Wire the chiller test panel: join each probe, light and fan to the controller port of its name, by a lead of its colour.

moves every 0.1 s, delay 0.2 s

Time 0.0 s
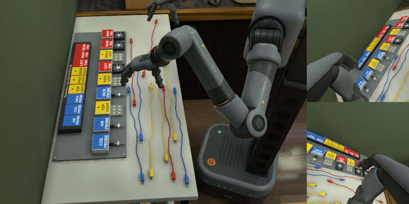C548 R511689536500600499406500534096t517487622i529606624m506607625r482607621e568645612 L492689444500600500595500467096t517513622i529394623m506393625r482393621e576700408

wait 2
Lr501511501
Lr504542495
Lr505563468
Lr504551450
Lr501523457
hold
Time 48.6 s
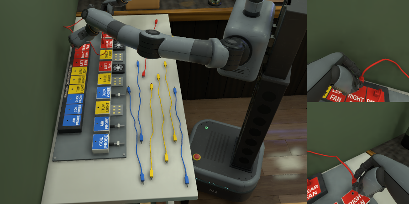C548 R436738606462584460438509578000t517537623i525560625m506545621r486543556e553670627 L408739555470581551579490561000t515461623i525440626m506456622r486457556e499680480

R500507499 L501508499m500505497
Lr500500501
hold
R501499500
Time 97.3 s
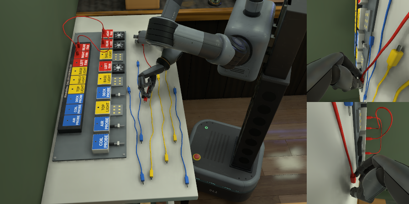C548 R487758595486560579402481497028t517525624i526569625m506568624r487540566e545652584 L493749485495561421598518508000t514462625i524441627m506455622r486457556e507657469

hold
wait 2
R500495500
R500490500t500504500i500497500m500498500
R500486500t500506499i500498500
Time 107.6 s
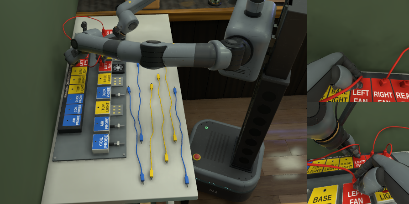C548 R441746540485580443407509537000t515541623i525561627m506545621r486543556e540679606 L409748539494584553588479543000t513461625i524442627m506455622r486457556e500681470

R503521496501513498500 L502517502499487498500
R501512495500515498500 L503518502499485497500
R501506497501513498500 L503515502498487497500
R499502498 L501511502
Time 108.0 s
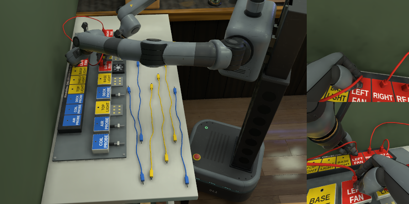C548 R441750540477580445413509549000t515541623i525562627m506545621r486543556e539672599 L409749539486584553581479555000t513461625i524442627m506455622r486457556e500678473

R499498498 L501507501
R499494498500500499500 L501502501
R499492498t508538478i497469487m500488493 L501500501
R500492499t506532483i498472489m500491495 L501499501
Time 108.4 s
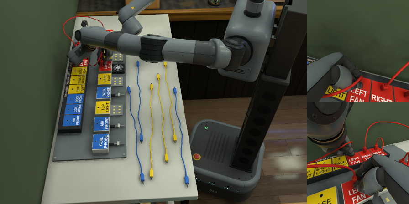C548 R441749540473581448418510557000t515542623i525562627m506545621r486543556e540670596 L409748539482584551576479562000t513461624i524442627m506455622r486457556e500677474

Rt506531484i498473489m500492495 L501499501500500500500
Rt505525489i498476491m500495497r500500499
Rt504520492i498479493m500497499 Lt510455475i497531486m500514491
Lt510454474i497532486
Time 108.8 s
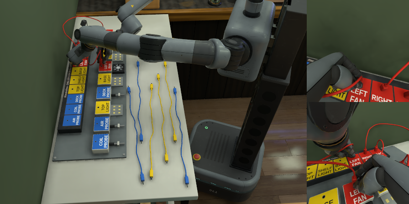C548 R441747539474581447418510557000t515541623i525562627m506545621r486543556e540668597 L409748539483585550576479562000t513461624i524442627m506455622r486457556e500677474

Rm500497498r500500501 Lt509459479i498528488m500512492
Lt508463483i498526490m500510494
R500498500 Lt509461481i498527489m500511493
R500494500 Lt510457477i498530487m500513491
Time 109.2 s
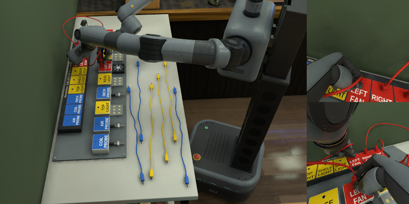C548 R441747539474581447418510556000t516540624i525562627m506545621r486543556e540668597 L409748539483585550576479562000t513461625i524442627m506455622r486457556e500677474

R500492500 L501500500t508462482i498526490m500510494
R501492500 Lt509459479i498528488m500512492
R501492500 Lt508462482i498526489m500510494
R501493500 Lt507468486i498523491m500507495r500500499
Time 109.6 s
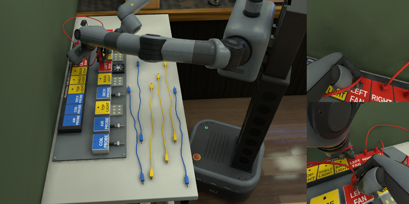C548 R441745539474581447418510557000t516540624i525562627m506546621r486544556e540667597 L409748539483585550576479562000t513462625i524442627m506455622r486457556e500677474

R500495500 Lt506473490i498520493m500505497
Lt507468487i498523492m500507496
Lt506473489i498521492m500506497
Lr500500501
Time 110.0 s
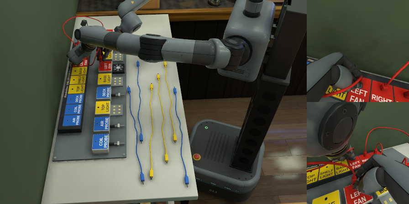C548 R441742539474581447418510557000t516540624i525562627m506546621r486544556e541666598 L409748539483585550576479562000t513462625i524441627m506454622r486457556e500677474

hold
hold
R500503501502500498500t504523490i498478492m500496498 Lt507467486i498524491m500508495
R500505501505500497500t504525490m500495498 Lt508461481i498528489m500512493
R500507500505500497500t504525489m500495497 Lt507467486i498525491m500509495
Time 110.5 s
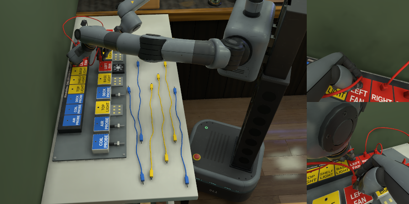C548 R441742539474581448418510557000t516540624i525562627m506546621r486544556e541667598 L409748539483585550576479562000t513462625i524441627m506454622r486457556e500677474

R500507500503500498500i498477492 Lt507470488i498523492m500507496
R500508501502500499500 Lt508464484i498525490m500509494
R500507501501500499500 Lt508464484
R500506500 L501500501t507469487i498522492m500507496
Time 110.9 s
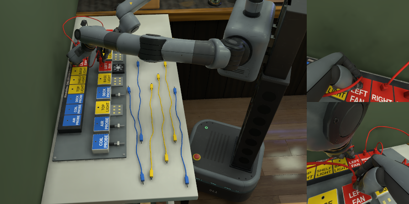C548 R441745539477585452419510557000t516540624i525562627m506545621r486544556e540668596 L409748539483585550576479562000t513462625i524442627m506455622r486457556e500677474

R500505500
R501505500 Lt507467486i498524491
R501504500 Lt508462482i498526490m500510494
R501506500t505527488i498476491m500494497 Lt509457478i498529488m500512492
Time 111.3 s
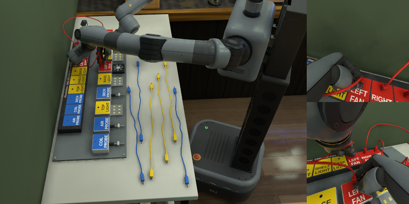C548 R441748540478585453419510557000t516540624i525562627m506545621r486544556e539670595 L409748539483585550576479562000t513462625i524442627m506455622r486457556e500677474

R500507500t505532484i498473489m500492495e499500495 Lt510453474i497531486m500514490
R500507500t506536480i498471487m500489493e499500495 Lt511450469i497534484m500516488
Rt508540476i497468486m500488492e499502498 Lt513447465i497536482m500518487
Rt509544472i497466484m500486490
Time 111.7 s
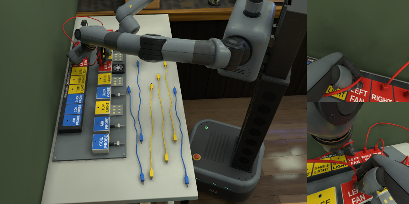C548 R441749540477585453419510557000t516541624i525561627m506545621r486544556e539670594 L409748539483585550576479562000t513461625i524442627m506455622r486457556e500677474

Rt510547468i497464482m500484488
Ri497463482
hold
Rm500485489
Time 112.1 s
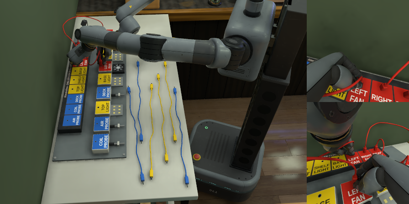C548 R441749540477585453419510557000t516542623i525562627m506544621r486544556e539670594 L409748539483585550576479562000t513461624i524442627m506455622r486457556e500677474

hold
Lt513447464i497537481m500519486
R501505499504500501500t510547467i497462481m500484488 L500501500t513446463
R501506498507500502500 L500502500
R501507496509500502500t510547466 L500503500
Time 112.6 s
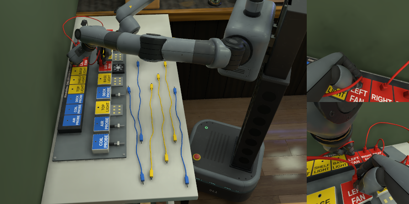C548 R441749540477585453419510557000t516542623i525562627m506544621r486544556e539670594 L409748539483585550576479562000t513461624i524442627m506455622r486457556e500677474

R501508497510500502500
R501509497508500502500e499502489
R501510499e498507499 L500504501
R500510500501495499500
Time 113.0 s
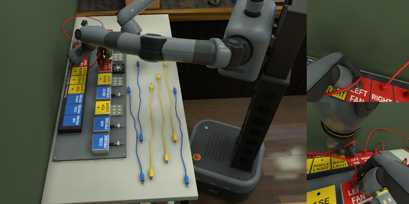C548 R441749539472589465418498558000t515543622i525562627m506544621r486544556e539667588 L409748539482585550576479562000t512461624i524442627m506454622r486457556e500677474

R499510501501488498500
R498509501501485499500
R498509501500486499500
R499509501500495499500
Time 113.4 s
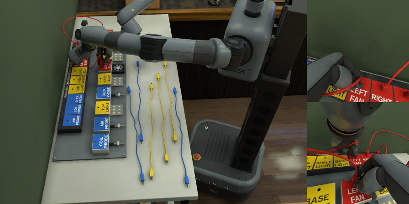C548 R441750539477590462411497546000t516544622i525563627m506544621r486544556e539670593 L409748539482585550576479562000t512461624i524442627m506454622r486457556e500677474

R501509499500508499500
R502509497501516499500
R502509497501519498500 L500504500
R501508498500518498500
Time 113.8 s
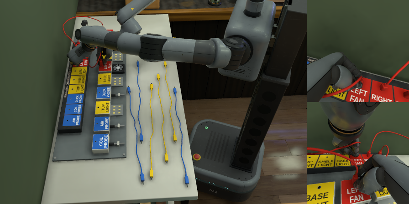C548 R441750539475590463415497552000t515544622i525563627m506544621r486544556e539669591 L409748539482585550576479562000t512461624i524442627m506454622r486457556e500677474

R501508498500517499500
R500508499501508499500
R499508500501494499500
R499508502501485499500
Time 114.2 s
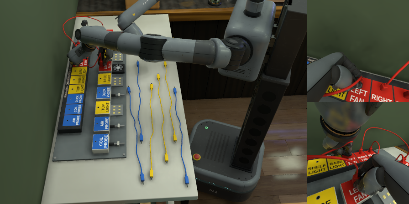C548 R442750539468589469427497569000t515544622i525563627m506544621r486544556e539668584 L409748539482584551576479562000t512461624i524442627m506454622r486457556e500677474

R498508503500482499500
R498508502500481499500
R498508502500481499500
R498508501501490499500
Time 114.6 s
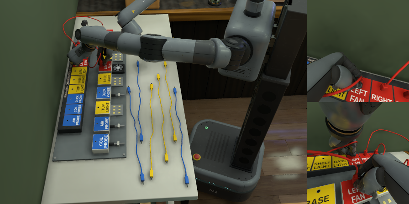C548 R441750539476590463413497549000t516544622i525563628m506544621r486544556e539669592 L409748539482584550576479562000t512461624i524442627m506454622r486457556e500677474

R500508499501504499500
R501508498500513499500
R501508498500515499500
R501507499500511499500
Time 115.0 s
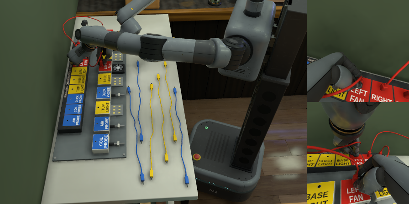C548 R441750539476590463413497549000t515544622i525563628m506544621r486544556e539669592 L409748539482585550576479562000t512461624i524442627m506454622r486457556e500677474

R500507499501505499500
hold
hold
hold
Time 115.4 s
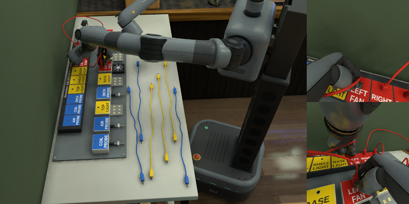C548 R441750539472590465418497558000t515544622i525563628m506544621r486544556e539668589 L409748539482585550576479562000t512461624i524442627m506454622r486457556e500677474

R500504500t510545469i497464483r500499500 L500502501
R500501500t507533481i498470487m500492494r500498502 L500501501
R500500500t503507496i499490496m500509501r500499505 L500500500t513447464
Rt501486501i500501497m500520504r500498509
R499500501t501483501i500503497m500520504r500498508
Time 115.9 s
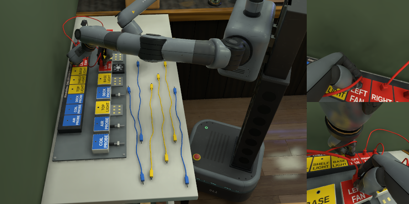C548 R442750539473590466418498558000t516543622i525564627m506546620r487542559e539668589 L409748539483585550576479562000t512461624i524442627m506454622r486457556e500677474

Rt501483501i500503497r500499505 Lt512452471i497533484m500516489r500500499
R498500501t500491501m500510503 Lt510456476i497530486m500514491
R498500501499500500500t500498500i500501500m500508502
R498497501496500499500t500502500i500499501
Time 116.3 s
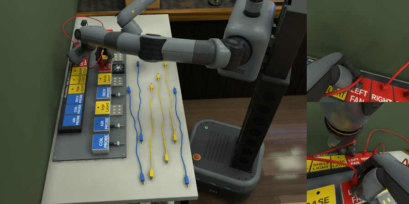C548 R441749539473590466418497558023t517526623i525567624m506564624r487540566e539668589 L409748539483585550576479562000t513461624i524442627m506454622r486457556e500677474

R499493501493500498500i500499501 Lt509458478i498529487m500513492r500500501
R499489502489500497500m500501500
R499488502487500496500t500502500i500498500m500497500
R499490503487500496500t500504500i500495500m500494500
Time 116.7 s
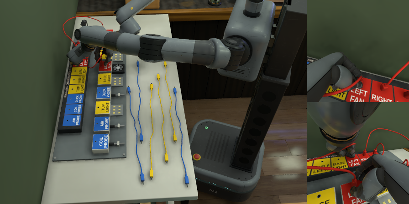C548 R440747539475587457418505558024t517527623i525566625m506570625r487540566e539669594 L409748539483585550576479562000t513461625i524441627m506454622r486457556e500676474

R499492502488500497500i500495500
R499495501492500499500t500503500i499495500m500494500
Rt499503501i499494500m500494500
Rt500503500i499494500m500494500
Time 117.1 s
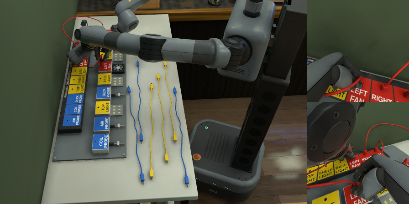C548 R440743540479580444419518556015t517531623i525561625m506563625r487540566e540672601 L409748539483585550576479562000t513461625i524441627m506454622r486457556e500677474

Rt500505500i499494500m500494500
Rt500506500i499494500m500494500
Rt500505500i499494500m500494500
Rt500502499m500494499
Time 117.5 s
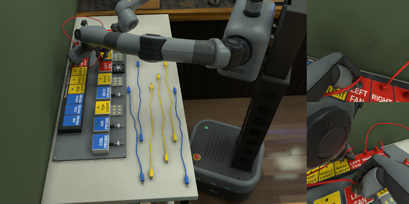C548 R440743540479580443419518556004t517535624i524554625m506556625r487540566e540673602 L409748539483585550576479562000t513461625i524441627m506454622r486457556e500677474

Rt500500499i500498499m500493499
Rt501513496i499493497m500495497
Rt504531488i499485494m500489493r500500498
Rt503525491i499489495m500494495r500500497
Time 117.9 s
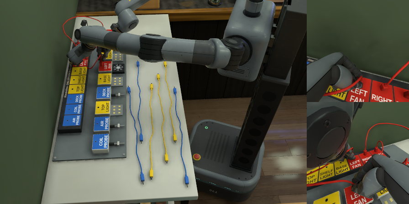C548 R440743540479580443419518556000t516535624i524549624m506548624r487540566e540673602 L409748539483585550576479562000t513461625i524441627m506454622r486457556e500677474

Rt503514495i500495498m500497498
Rt503509497i500497499m500499499r500500497
Rt502505499i500499500m500499500r500501498
Rm500499500
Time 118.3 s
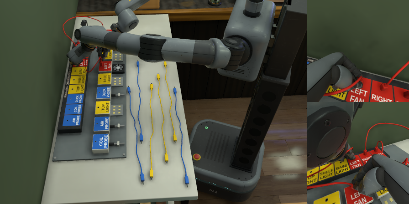C548 R440743540479580443419518556000t515541623i523547624m506548623r487540564e540673602 L409748539483585550576479562000t513461625i524441627m506454622r486457556e500677474

Rt503507498i500497499r500500501
Rt503508498i500496499m500498499r500500501
Rt503509497i500495498m500497499
Ri500496499m500498499r500500499
Rt502501499i500502500m500504500r500500501
Rt502492501i501511501m500512501r500499503
Rt502488501i502516501m500515501r500499504
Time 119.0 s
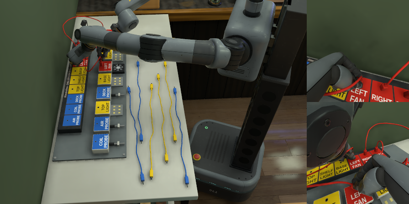C548 R440743540479580443419518556000t515541623i524549625m506549624r487541562e540673602 L409748539483585550576479562000t513461625i524441627m506454622r486457556e500677474

Ri501514500m500512501
Rt500493500
Rt500497500i500503499
Rt500499500
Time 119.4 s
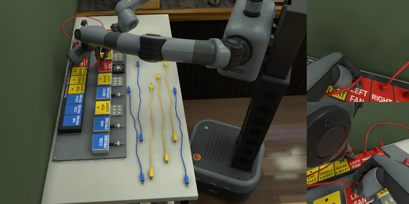C548 R440743540479580443419518556016t517531624i525562625m506563625r487540566e540673602 L409748539483585550576479562000t513461625i524441627m506454622r486457556e500677474

hold
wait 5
R501500499502500500500
R501500498505500502500
R501501496508500503500e500487483
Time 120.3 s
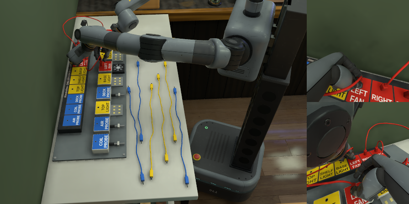C548 R440743539479580444419518556021t517528624i525565624m506566625r487540566e540672601 L409748539483585550576479562000t513461625i524441627m506454622r486457556e500677474

R501501494510500504500e500486479
R501501494510500504500e500489480
R502501496508500503500
R501501498506500502500
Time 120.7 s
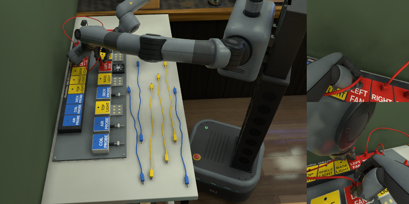C548 R440744538474586455418506557021t517528624i525565624m506566625r487540566e540667594 L409748539483585550576479562000t513461625i524441627m506454622r486457556e500676474

hold
R500500500501500501500
hold
hold
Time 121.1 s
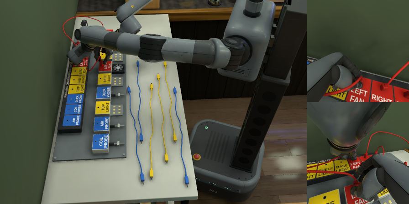C548 R440744537473587460418501557021t517528624i525565624m506566625r487540566e540666591 L409748539483585550576479562000t513461625i524441627m506454622r486457556e500676474

R500498500t500506500i500497501m500495500
hold
R500498500t500506500i500495500m500494500
Rt500505500i499493500m500494500
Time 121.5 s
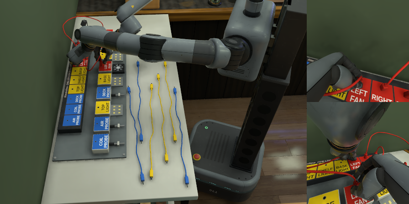C548 R440744537472587460418501557014t517532624i525563625m506562625r487540566e540666591 L409748539483585550576479562000t513461625i524441627m506454622r486457556e500676474

Rt500505500i499493500m500497500
Rt500505499i499493499m500500499
Rt500502499i500497499m500497498
Rt502518493i499491496m500488495r500500499
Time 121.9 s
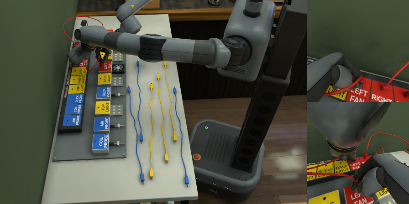C548 R440743537472587460418501557006t517536624i524556625m506560626r487540566e540666591 L409748539483585550576479562000t513461625i524441627m506454622r486457556e500676474

Rt504531485i499485493m500482491r500500497
Rt505533484i499484493m500481491
Rt506535481i499482492m500479489r500500497
Rt507538478i498480490m500477487r500500497
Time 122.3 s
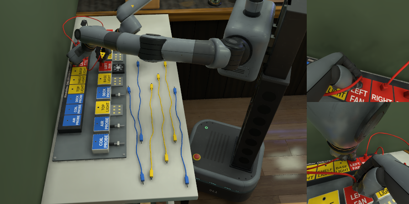C548 R440743538472587460418500557002t516539623i524554624m506560626r487540564e540665591 L409748539483585550576479562000t513461625i524441627m506454622r486457556e500676474

Rt509540475i498477488m500474485r500500497
Ri498477488m500475485r500500497
Rm500475485r500500497 Lt510455474i497532486m500515490
Rt508531480i499483491m500482489
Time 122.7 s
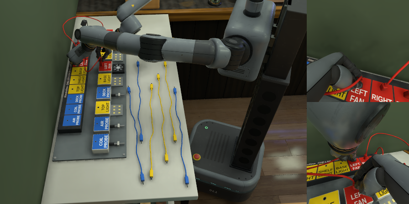C548 R441743537472587460418501557000t514548620i524549623m506553623r487540560e540665591 L409748539483585550576479562000t513461624i524441627m506454623r486457556e500677474

Rt508527484i499486493m500484491r500501498 Lt510456475m500514490
Rt507523488i499488495m500485492 Lt509458477i497530487m500513491
Rt507519491i499491496m500487493r500502500 Lt509459479m500513492
Rt506515493i499492496m500489494
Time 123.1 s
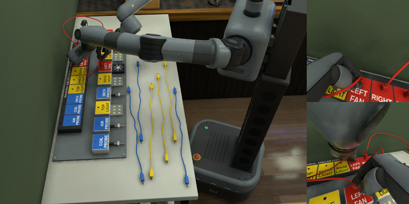C548 R441743537472587460418501557000t513548620i524548623m506554624r487541558e540665591 L409748539483585550576479562000t513461624i524442627m506454622r486457556e500677474

Rt506516493r500500501 Lt510458477
Rt506517492m500488494r500500501 Lt510456476m500514491
Rt506518492i499491496r500500501 Lt509458479m500513492
Rt507519491m500487493
R500500501t507520490i499490495 Lt510457477m500513491
R500499501t506519491i499491496 Lt511453472i497533485m500515489
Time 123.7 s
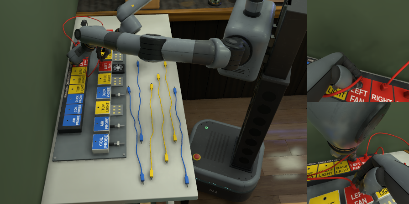C548 R440743537472587460418501557000t513547620i524549623m506554624r487542559e540665591 L409748539483585550576479562000t513461625i524442627m506454622r486457556e500677474

R500499501t505508496i500498498m500494496r500499503 Lt510456475i497531486m500514490
R500498501t504491501i501510501m500505499r500499505 Lt510457477i497530487m500513492
Rt503482503i501516501m500511500r500500506 Lt509459479i498529488m500512492
Rt503482504i501514502m500510501r500499505 Lt508466484i498525490m500509494r500500499
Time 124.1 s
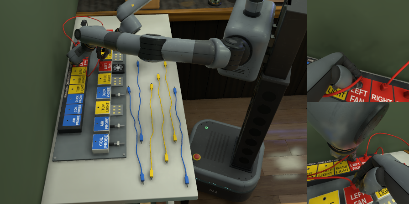C548 R441743538472587460418501557000t514547620i524550623m506554624r487541561e540665591 L409748539483585550576479562000t513461625i524442627m506454622r486457556e500676474

Rt501488502m500507501 Lt508464483i498526490m500510494
R500501501 Lt507467485i498525490m500509495
R500502500 Lt507470487i498523491m500507496
R500504500
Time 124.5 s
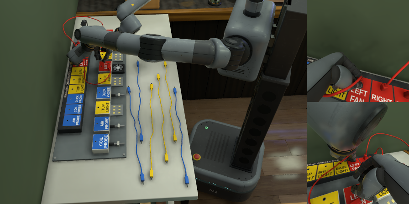C548 R440742538472587460418501557020t517529624i525565625m506565624r487540567e540665591 L409748539483585550576479562000t513461625i524442627m506454622r486457556e500676474

R499506499 Lt507466485i498525491m500509495r500500501
R499506500 Lt507469487i498523491m500508495
R499505500 Lm500507496
R500504500
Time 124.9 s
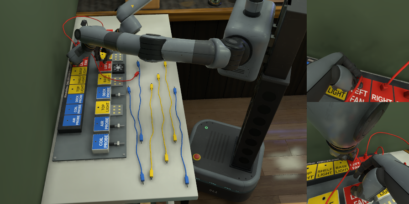C548 R440744537472587460418501557021t517528623i525565625m506565624r487540567e540666591 L409748539483585550576479562000t513461625i524441627m506454622r486457556e500676474

hold
hold
hold
Rm500499500 Lt504480493i499515495m500505497
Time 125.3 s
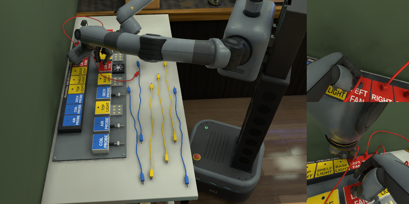C548 R440746538472587460418501557021t517528623i525565625m506565624r487540567e539667590 L409748539483585550576479562000t513461625i524441627m506454622r486457556e500676474

Rt500501500i500499500 Lt501495499i500504499m500501499
Lt500501500i500499500m500499500
Lt500501500i500499500m500499500
Lt500502499i500499499m500498500
Lt499502499i500498499m500497500
